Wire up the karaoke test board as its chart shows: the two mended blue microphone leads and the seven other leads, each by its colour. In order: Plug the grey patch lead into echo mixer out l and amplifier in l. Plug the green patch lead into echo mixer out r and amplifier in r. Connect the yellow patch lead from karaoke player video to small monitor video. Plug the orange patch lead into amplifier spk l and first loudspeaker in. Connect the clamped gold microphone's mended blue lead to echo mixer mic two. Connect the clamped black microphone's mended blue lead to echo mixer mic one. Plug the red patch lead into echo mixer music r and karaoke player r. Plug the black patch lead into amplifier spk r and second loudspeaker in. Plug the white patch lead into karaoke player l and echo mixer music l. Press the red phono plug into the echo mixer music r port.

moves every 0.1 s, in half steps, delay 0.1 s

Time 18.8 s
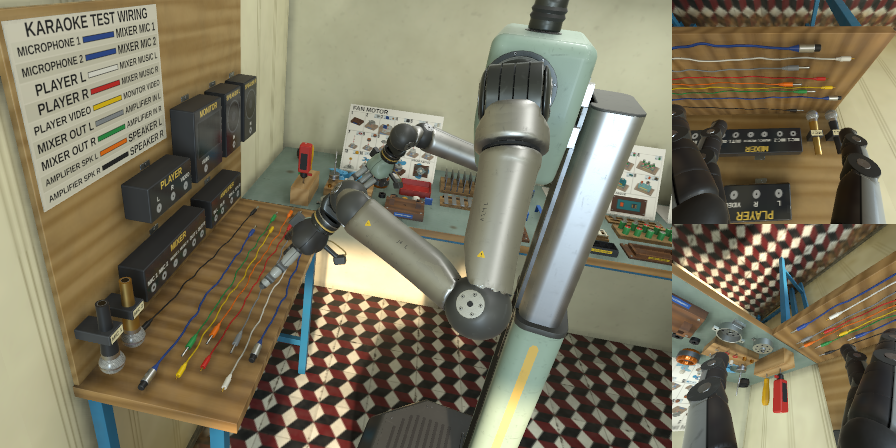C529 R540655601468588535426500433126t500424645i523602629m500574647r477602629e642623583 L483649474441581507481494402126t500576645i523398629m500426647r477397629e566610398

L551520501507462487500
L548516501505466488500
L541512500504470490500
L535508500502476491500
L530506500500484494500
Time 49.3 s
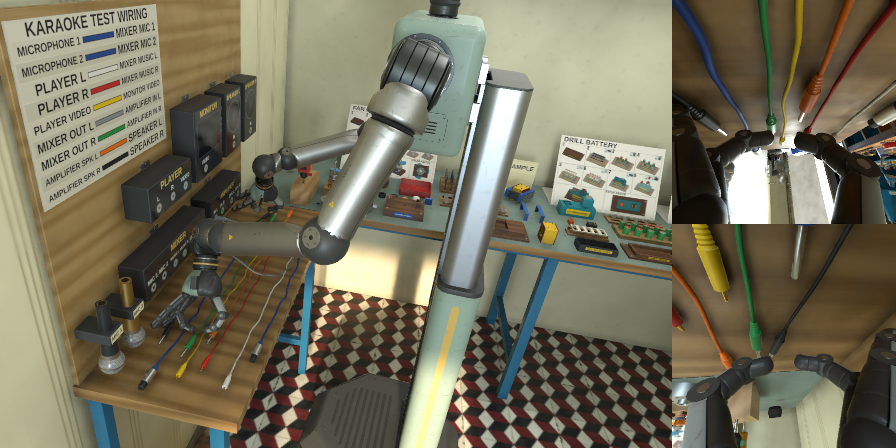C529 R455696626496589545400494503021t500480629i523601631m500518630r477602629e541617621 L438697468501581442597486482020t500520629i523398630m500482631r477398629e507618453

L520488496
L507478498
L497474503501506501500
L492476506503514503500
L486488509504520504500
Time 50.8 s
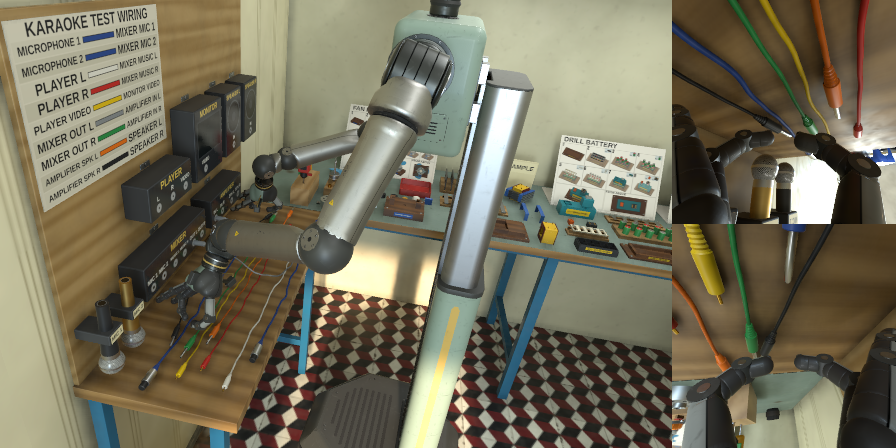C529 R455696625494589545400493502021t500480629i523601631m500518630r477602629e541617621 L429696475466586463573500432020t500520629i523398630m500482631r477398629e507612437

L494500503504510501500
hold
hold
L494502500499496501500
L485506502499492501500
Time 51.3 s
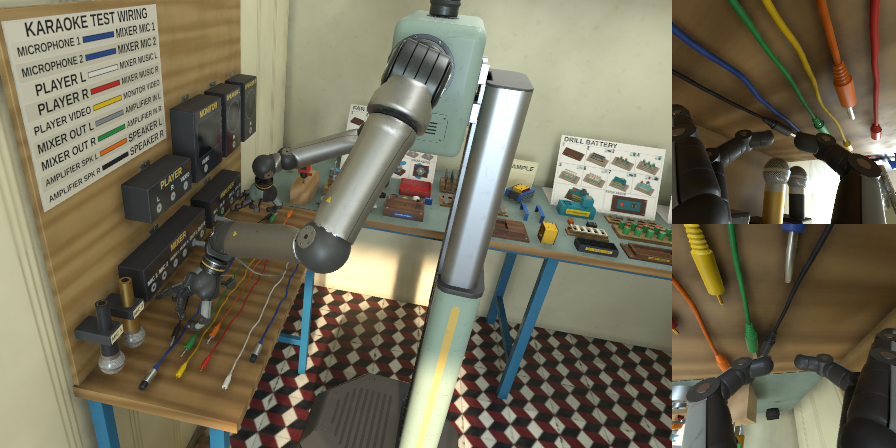C529 R455696625494589545400493502021t500480629i523601631m500518630r477602629e541617621 L427697476462587468568503426020t500520629i523398630m500482631r477398629e506610435

L475510501499488501500
L470514500497484503500
L475518501497486503500
L484520499499490501500
L493518499r500499499
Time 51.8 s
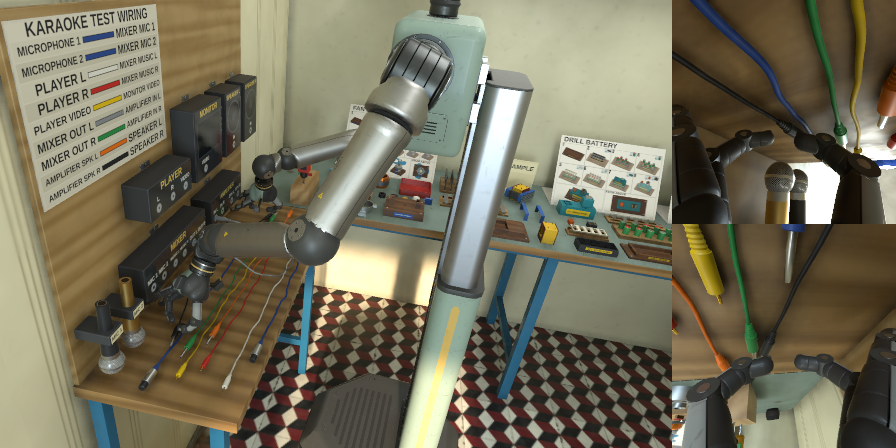C529 R454696626494589545400493502021t500480629i523601631m500518630r477602629e541617621 L420701476465586462576502435020t500520629i523398630m500482631r477398630e500611443

L494516497t500498500m500502500
Lt500495500i500501501m500505500
Lt500500501
Lt500501501m500505500
Lm500505500
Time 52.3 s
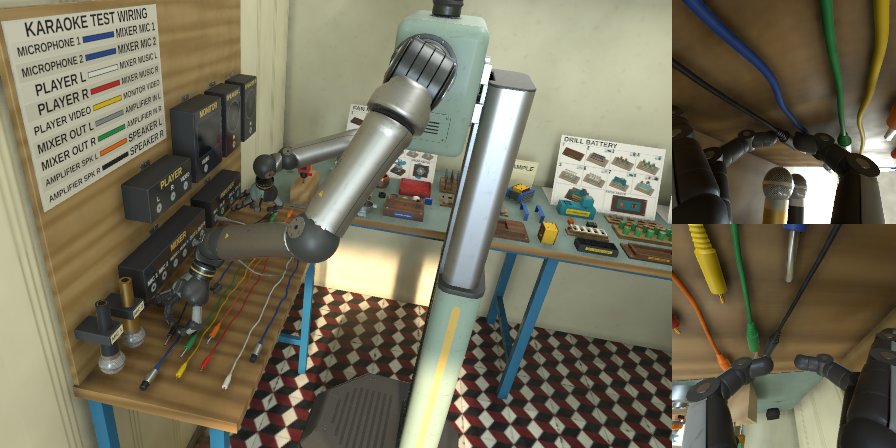C529 R455696625494589545400492502021t500480629i523601631m500518630r477602629e541617621 L420703476463585463576505436015t500518628i523396628m500485631r477399630e500611444

Lm500505500
Lm500505500
Lt500497500m500505498r500499499
Lt500489496i500504504m500515490r500503503
Lt500483491i500508507m500523482r500506505
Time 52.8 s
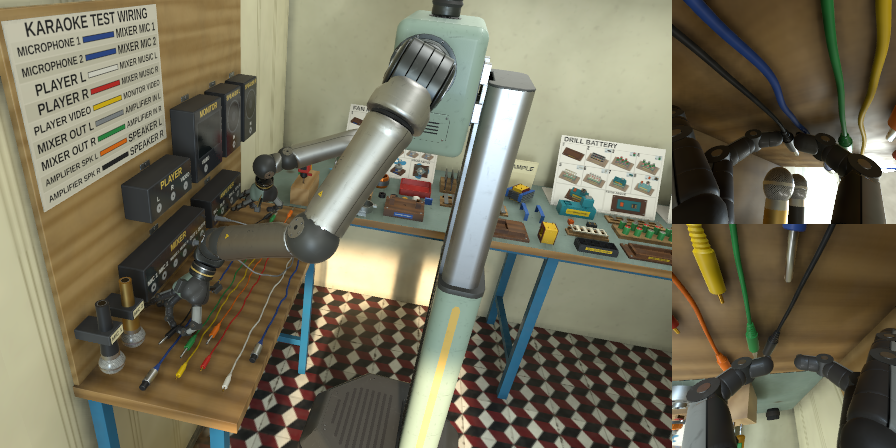C529 R455696626494589545400493502021t500480629i523601631m500518630r477602629e541617621 L420703476463585463576505435009t500519628i523396628m500492631r477399631e500611444

Lt500480490m500525480r500506505
L496510499t500480489r500506505
Lt500479488m500525480r500507505
Lt500478486m500525480r500507505
Lr500504503
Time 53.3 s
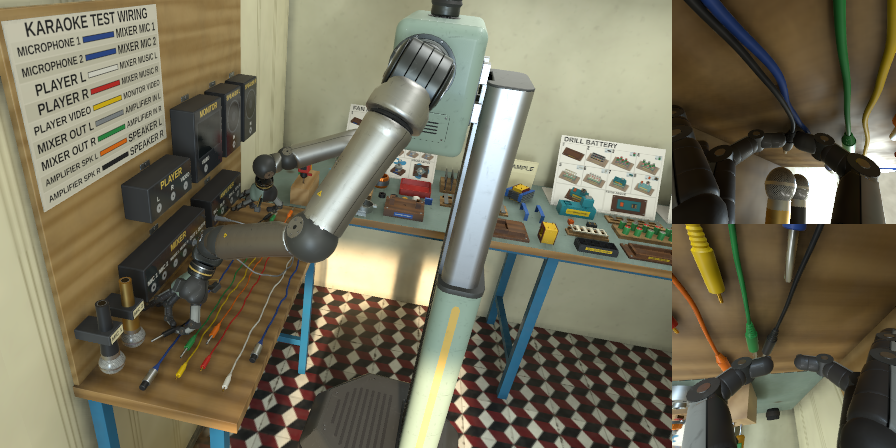C529 R455696626494589545400493502021t500480629i523601631m500518630r477602629e541617621 L419702476464586463577505436006t500519630i523397629m500494629r477407637e500611444

Lm500525481r500504502
R500498497 Lr500501501
R502500489 L501506496
R506500479501502499500 L501500496t500477485r500502501
R509500467503504500500 L501494496m500525481r500501500
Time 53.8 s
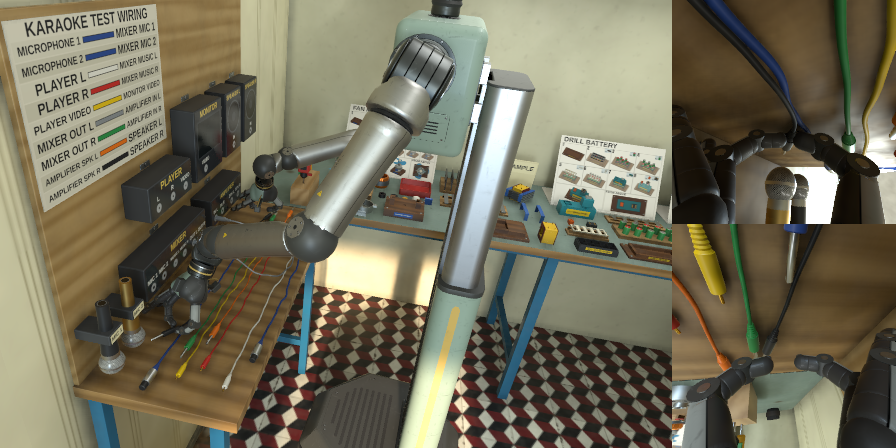C529 R455696625494589545400493502021t500480629i523601631m500518630r477602629e541617621 L419702476464586463577505436006t500519631i523397629m500495629r477412640e500611444

R511500458503504500500 L501488496t500479486m500521485
R514500456503504500500 L503484494t500482488i500506505r500502501
R514500458504504501500 L502482491i500506505m500521484r500505502
R511500467 L502484483t500482488i500506505r500505503
R506500484 L502492486i500507505r500504502
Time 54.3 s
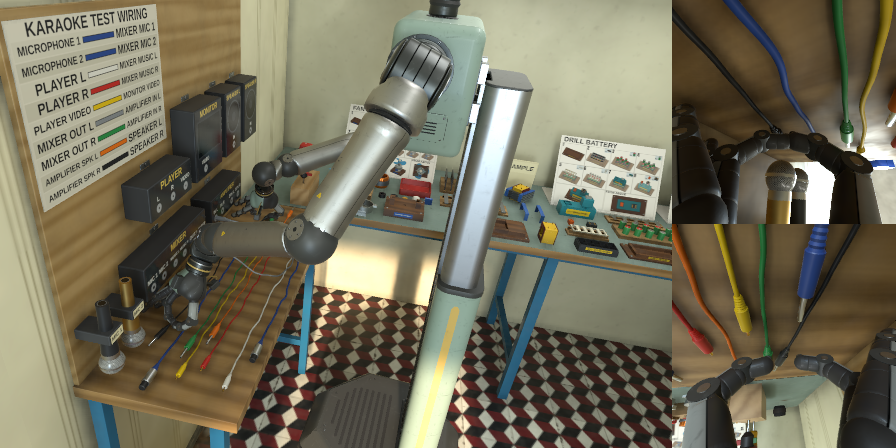C529 R458697614496588548400493505021t500480629i523601631m500518630r477602629e540618618 L419699475465586462577503436000t500512628i523404635m500500627r477416642e500611443

Li500506504r500504502
Li500505503m500520484
R501498501 Lt500486489m500517486r500502501
Lt500494494i500496497m500506493r500492496
Lt500506500i500489492m500489501r500485491
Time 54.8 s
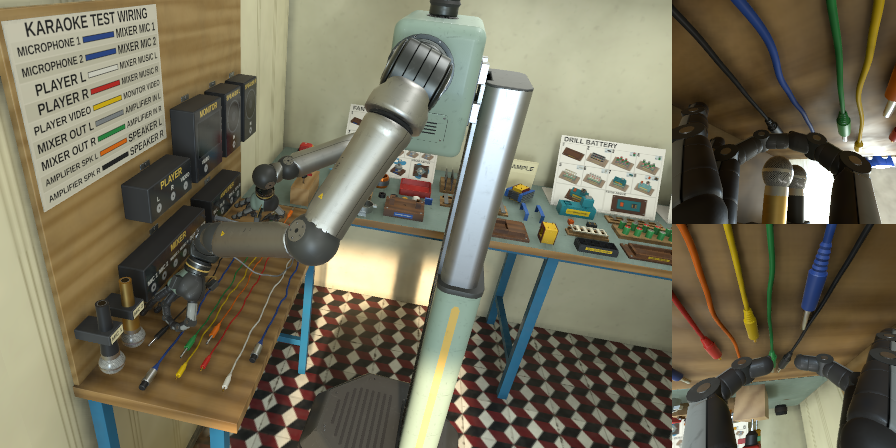C529 R458697612496588548400493506021t500480629i523601631m500518630r477602629e540618617 L419699473465586462577503436000t500511629i523413641m500499628r477421645e501611442

Lt500512501i500486489m500480503r500478485
Lr500484488
Lt500507501i500494495r500490492
Lm500496501r500495496
Lt500500499r500494495
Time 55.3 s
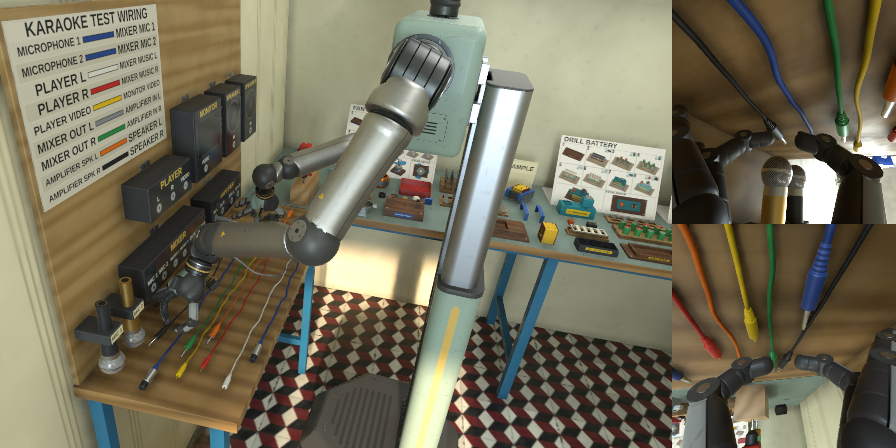C529 R458697612496588548400493506021t500480629i523601631m500518630r477602629e540618617 L419699473465586462577502436022t500521629i523399630m500481630r477403634e501611442

L500496503501502501500t500499500m500501501r500493494
L501496501501506501500m500501500
L501496501500508500500r500493494
L503494503501510501500m500501500
L506494503500514503500t500499500m500501500r500494494
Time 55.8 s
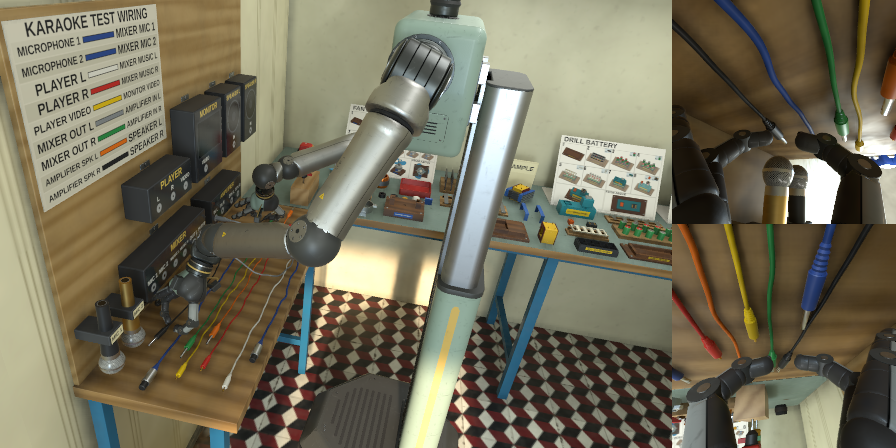C529 R458697612496588548400493506021t500480629i523601631m500518630r477602629e540618617 L419698473463586464574503433022t500521629i523397629m500481631r477399631e501611440

L507496498500514503500r500494494
L507496498501514501500m500501500r500500499
L507496498500514500500r500501501
L508496500500514500500
L508496500501514501500
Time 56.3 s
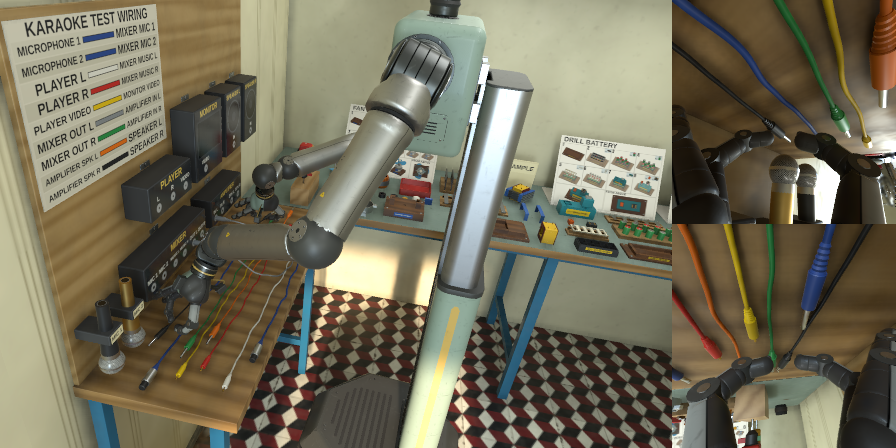C529 R458697612496588548400493506021t500480629i523601631m500518630r477602629e540618617 L420697473458585469564504423020t500520629i523397629m500482631r477397629e502608435

L508496500501514501500r500500499
L507496498500514503500
L507496501500514503500
L506494500501514501500r500496497
L506496500501514501500r500496496
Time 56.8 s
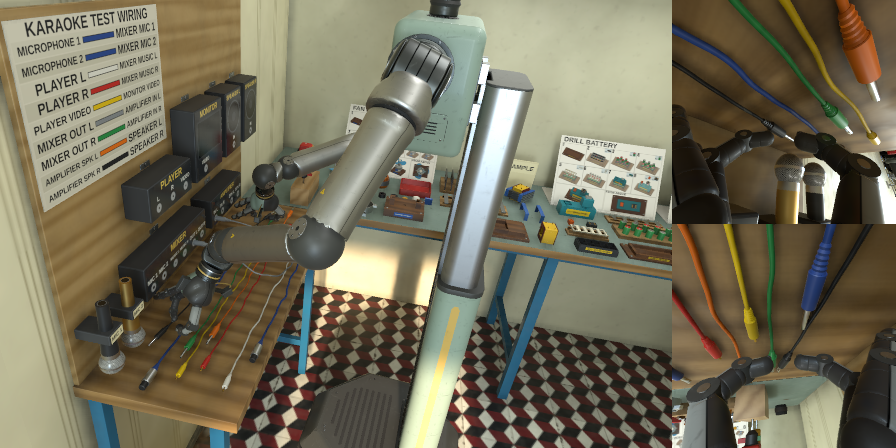C529 R458697612496588548400493506021t500480629i523601631m500518630r477602629e540618617 L422697473452585476553506415020t500520629i523397629m500482631r477401632e502604429

L508496500500514500500r500497497
L507496501500512500500
L506496500501510501500
L504496501501508501500
hold
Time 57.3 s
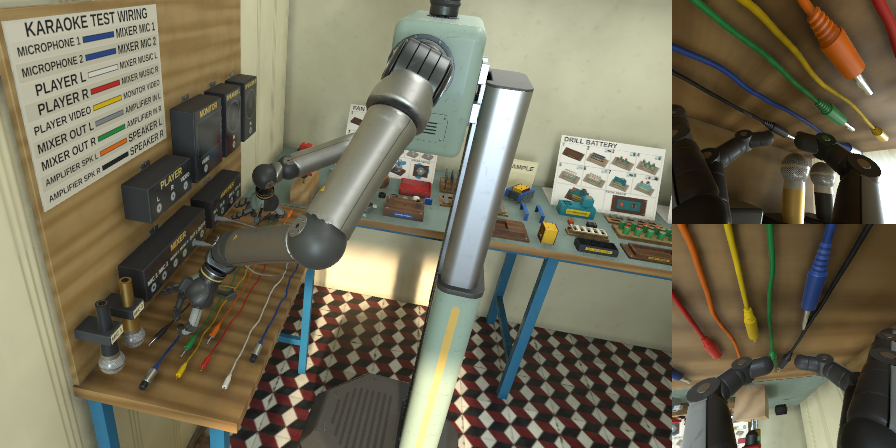C529 R458697612496588548400493506021t500480629i523601631m500518630r477602629e540618617 L423696473449584482543507410020t500520629i523397629m500482631r477397629e503601424

L503498500500502500500
hold
hold
L504498496499496501500
L505496488497492500500
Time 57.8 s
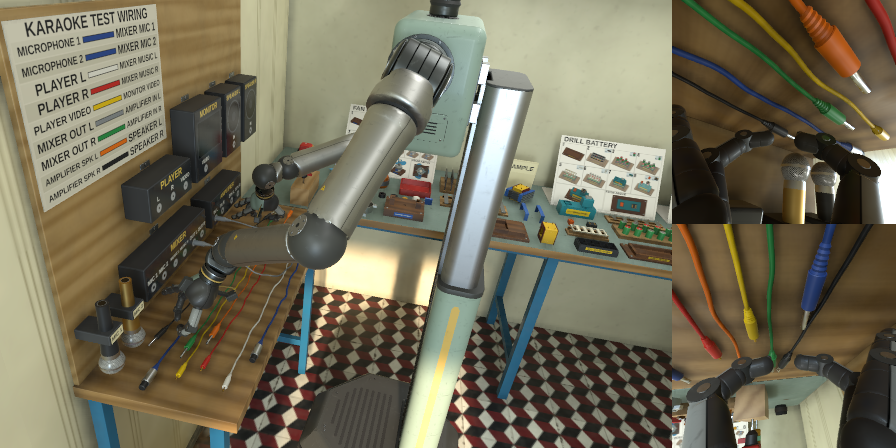C529 R458697612496588548400493506021t500480629i523601631m500518630r477602629e540618617 L423696473449584483542507409020t500520629i523397629m500482631r477397629e503600424

L506496481497486497500
L509496476496482496500
L510496471496480496500
L509494470494480497500
L509494470494478497500
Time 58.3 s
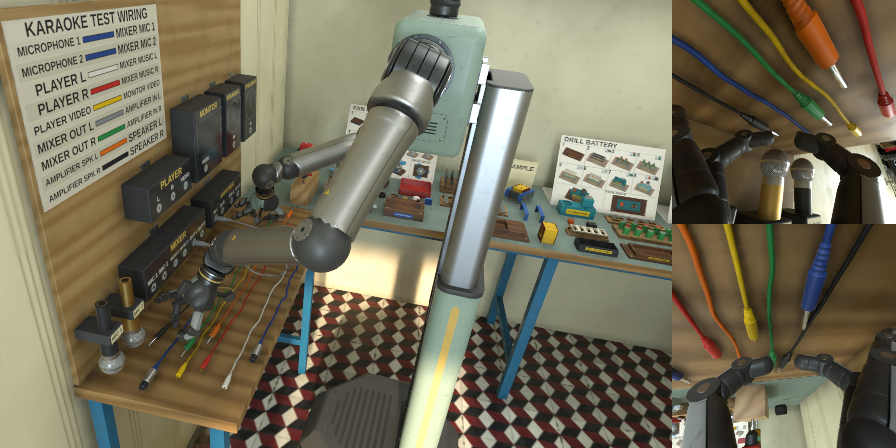C529 R458697612496588548400493506021t500480629i523601631m500518630r477602629e540618617 L425695466455585473555503417020t500520629i523397629m500482631r477397629e505602424

L510494471496478496500
L510494468496478496500
L510496468496480496500
L507494471494480497500
L503496476494482497500
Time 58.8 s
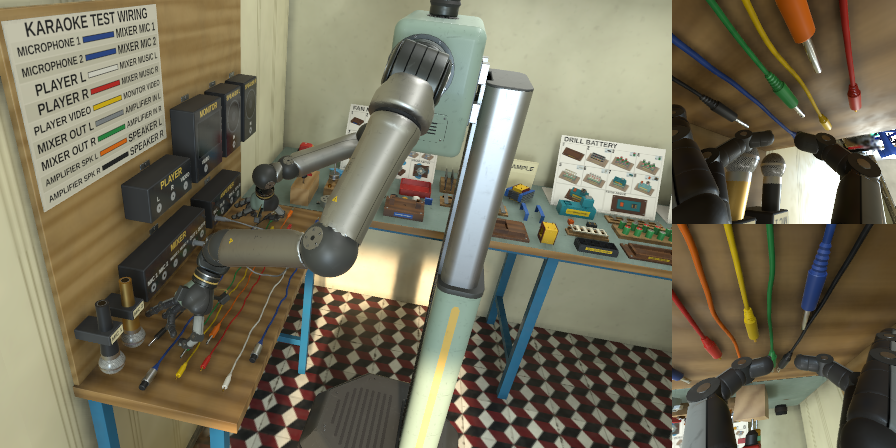C529 R458697612496588548400493506021t500480629i523601631m500518630r477602629e540618617 L427695457465585461571497430020t500520629i523397629m500482631r477397629e508606427

L490502488497488497500
L479508497499494499500
L480512504
L493514502
L504512501
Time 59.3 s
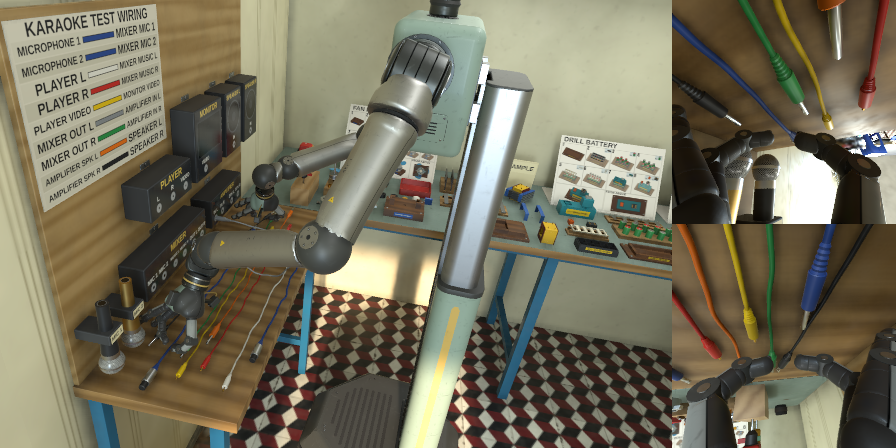C529 R458697612496588548400493506021t500480629i523601631m500518630r477602629e540618617 L424697455469585457576495435020t500520629i523397629m500482631r477397629e506608432

L508508500
L513504498
L514500499
L514498499
L513496498
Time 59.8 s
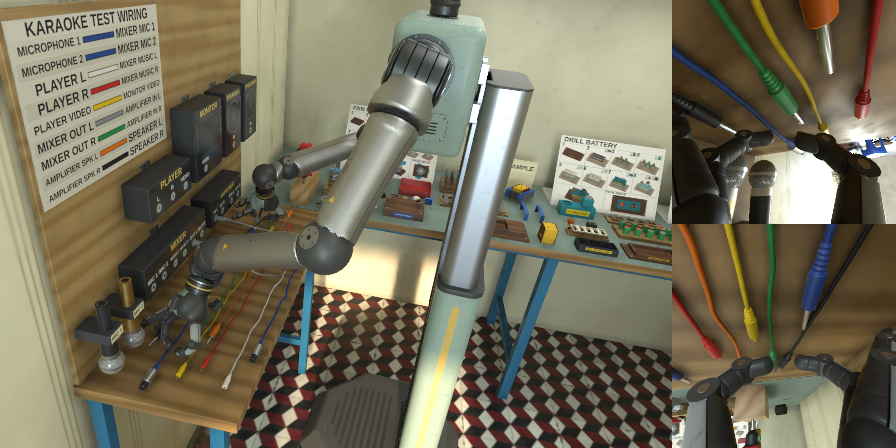C529 R458697612496588548400493506021t500480629i523601631m500518630r477602629e540618617 L426699454469585457576495435020t500520629i523397629m500482631r477397629e506608431

L513498498
L513498498
L514498499
L514496499
L508488500
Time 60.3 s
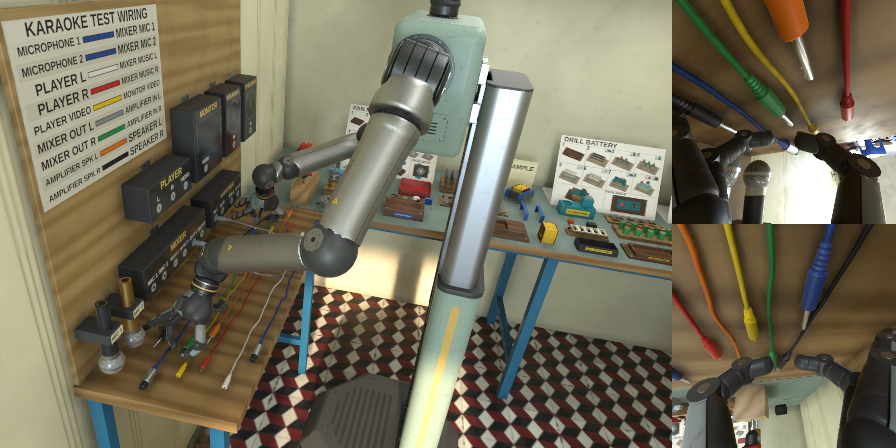C529 R458697612496588548400493506021t500480629i523601631m500518630r477602629e540618617 L429699454469585457576495435020t500520629i523397629m500482631r477397629e508608429

L501480501
L496474507500502500500
L496474516501506501500
L496486531503510503500
L495500544502516504500e475490504
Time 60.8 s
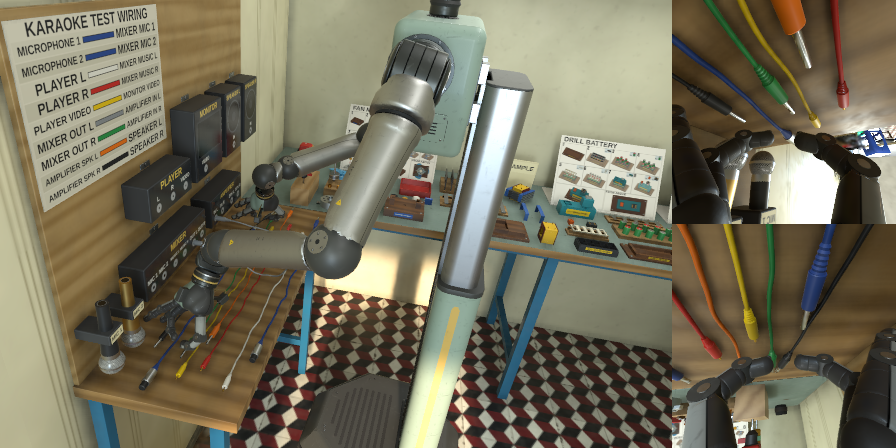C529 R458697612496588548400493506021t500480629i523601631m500518630r477602629e540618617 L428694456467585459574496433020t500520629i523397629m500482631r477397629e510608428

L494506551502520504500e469488504
L494506551503520503500e475490507
L495506550504518504500
L493506546504516504500
L497504536503512503500
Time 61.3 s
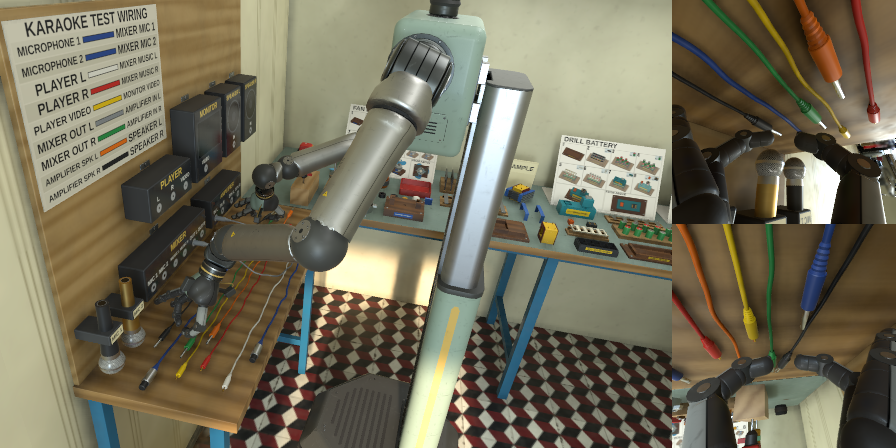C529 R458697612496588548400493506021t500480629i523601631m500518630r477602629e540618617 L426696470458584467561500421020t500520629i523397629m500482631r477397629e504605429

L500502524501508501500
L499500513501506501500
hold
hold
hold
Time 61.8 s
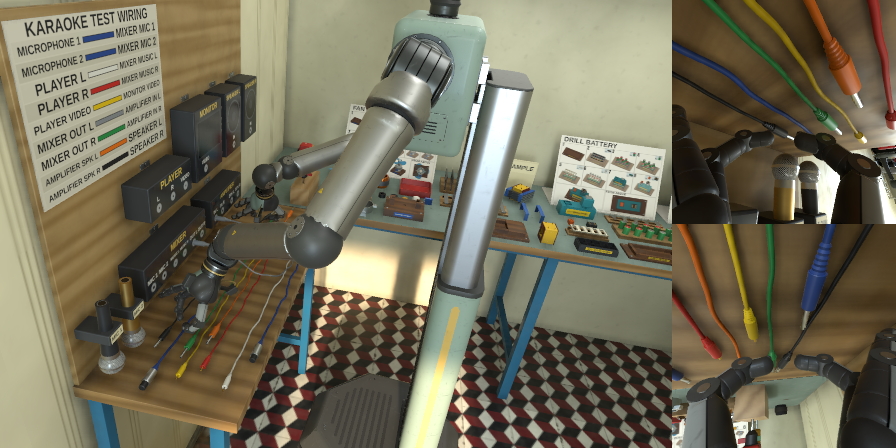C529 R458697612496588548400493506021t500480629i523601631m500518630r477602629e540618617 L425697474455584471557502418020t500520629i523397629m500482631r477397629e502604430

hold
L493502499501502501500
L480506495503504503500
L466510493507508504500
L459514492509510505500
L469518493506508505500
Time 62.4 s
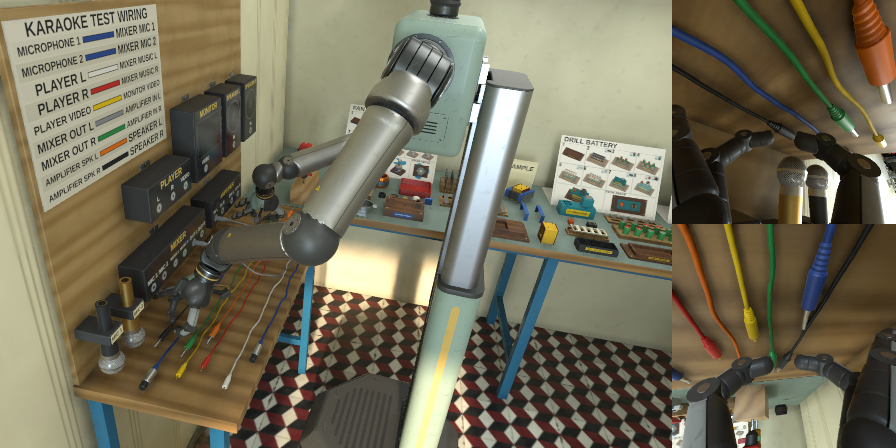C529 R458697612496588548400493506021t500480629i523601631m500518630r477602629e540618617 L419699473452584476553506415020t500520629i523397629m500482631r477397629e500603430

L481520497504506504500
L493516499
L500512500
L503508500
Lt500499501m500502500
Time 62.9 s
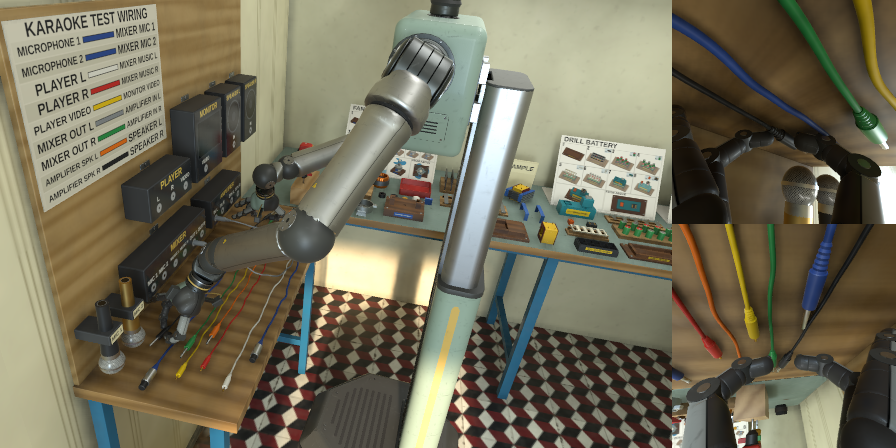C529 R458697612496588548400493506021t500480629i523601631m500518630r477602629e540618617 L415703472449584479550509414020t500520628i523397629m500482631r477397629e498603432

Lt500496501m500505500
hold
Lt500496501m500505500
Lt500496501m500499500
Lt500498499i500501501m500506497r500501501
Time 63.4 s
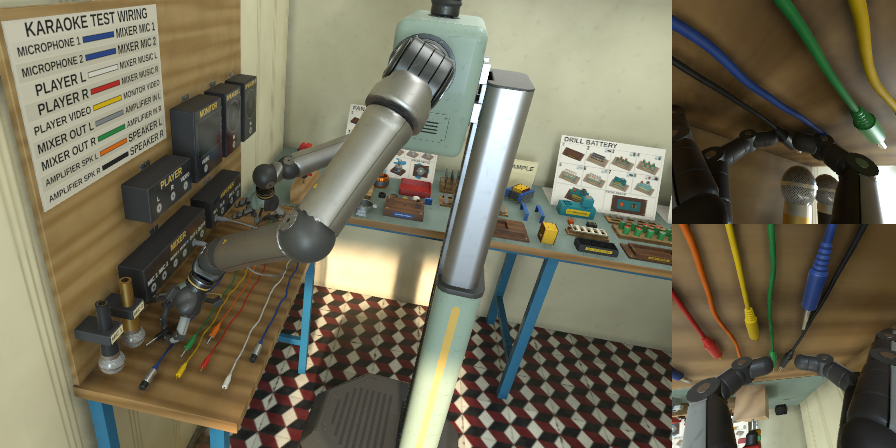C529 R458697612496588548400493506021t500480629i523601631m500518630r477602629e540618617 L415703472450584479550509414013t500518628i523397629m500486631r477397629e498603432

Lt500491495i500505504m500516490r500505504
Lt500485491i500506505m500525483r500506505
L502506504t500483490i500506505m500524483r500506505
Lt500482489i500506505r500506505
Li500506505m500524483r500506505
